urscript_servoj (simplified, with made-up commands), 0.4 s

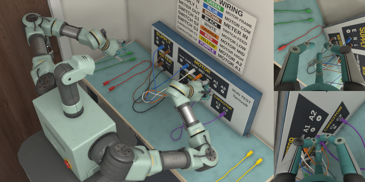R joints 60 21 -59 112 55 -118 -78, 628 -79 193, 82 0 -58, -58 0 -82, 2, tips 0 -5 140, 11 2 143, -11 2 143. L joints 120 75 -124 134 74 -76 -85, 486 368 200, 65 6 -76, 76 7 65, 30, tips 0 23 147, 20 -11 146, -20 -11 147. Torso joints 394. Base. Camera -261 -752 1411, 40 54 -75, 78 -62 -3
right: servoj([1.0480, 0.3676, -1.0294, 1.9557, 0.9607, -2.0629, -1.3626])
right: rq_move(251)
right: set_thumb([0.000, -0.005, 0.140])
right: set_index([0.011, 0.002, 0.143])
right: set_middle([-0.011, 0.002, 0.143])
left: servoj([2.0992, 1.3123, -2.1712, 2.3308, 1.2996, -1.3328, -1.4922])
left: rq_move(202)
left: set_thumb([0.000, 0.023, 0.147])
left: set_index([0.020, -0.011, 0.146])
left: set_middle([-0.020, -0.011, 0.147])
set_torso([0.394])
set_base([0.000, 0.000, 0.0000])

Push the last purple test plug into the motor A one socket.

right: servoj([1.0584, 0.3543, -1.0537, 1.8866, 0.8680, -1.9766, -1.3952])
right: rq_move(214)
right: set_thumb([0.000, 0.011, 0.129])
right: set_index([-0.020, -0.012, 0.117])
right: set_middle([0.020, -0.012, 0.117])
left: set_thumb([0.000, 0.022, 0.146])
left: set_index([0.019, -0.011, 0.146])
left: set_middle([-0.019, -0.012, 0.146])
set_base([0.000, 0.000, 0.0001])
